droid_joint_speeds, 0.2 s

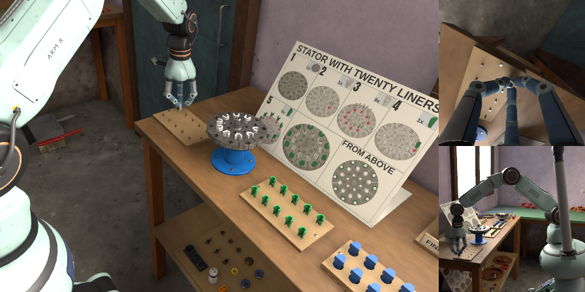R joints -29 38 80 -7 53 31, 490 287 40, 1 0 -100, 100 3 1, 8, tips 0 -12 146, 10 6 146, -11 6 146. Torso joints 200. Base. Camera 16 -510 568, 50 62 -60, 81 -59 7

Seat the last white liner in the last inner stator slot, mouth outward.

[0.00, 0.00, 0.00, 0.00, 0.00, 0.00, 1.00, 0.000, 0.004, 0.005, 0.000, 0.000, 0.000, 0.005, -0.002, 0.001, 0.000, 0.000, 0.000, 0.00]
